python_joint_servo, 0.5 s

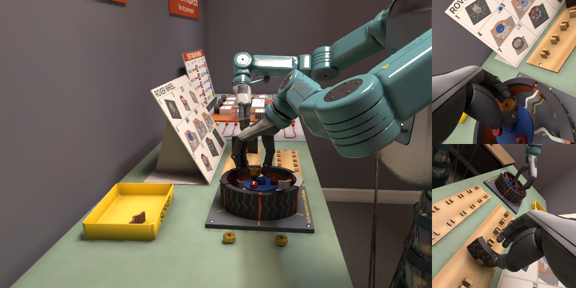R joints 51 46 -33 64 92 -91 -86, 494 -357 93, 0 0 -100, 1 100 0, 24, tips 15 27 125, 24 66 125, 7 66 125. L joints 63 25 -83 111 25 -78 68, 448 24 77, -1 0 -100, -95 31 1, 29, tips 17 -24 125, 24 -68 126, 6 -68 126. Torso joints 340. Base. Camera 421 888 387, 13 -95 -27, -99 -13 -2
right.servo_j([0.883, 0.804, -0.585, 1.114, 1.605, -1.597, -1.508])
right.gripper.move(0.024)
right.move_thumb(0.015, 0.027, 0.125)
right.move_index(0.024, 0.066, 0.125)
right.move_middle(0.007, 0.066, 0.125)
left.servo_j([1.091, 0.443, -1.457, 1.935, 0.444, -1.356, 1.190])
left.gripper.move(0.029)
left.move_thumb(0.017, -0.024, 0.125)
left.move_index(0.024, -0.068, 0.126)
left.move_middle(0.006, -0.068, 0.126)
torso.move(0.340)
base.move(0.000, 0.000, 0.000)

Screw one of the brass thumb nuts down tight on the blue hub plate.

right.servo_j([0.882, 0.803, -0.585, 1.112, 1.604, -1.596, -1.510])
right.move_thumb(0.015, 0.028, 0.125)
right.move_index(0.023, 0.067, 0.125)
left.servo_j([0.999, 0.218, -1.382, 1.807, 0.282, -1.837, 1.658])
left.gripper.move(0.028)
left.move_thumb(0.016, -0.025, 0.125)
torso.move(0.341)
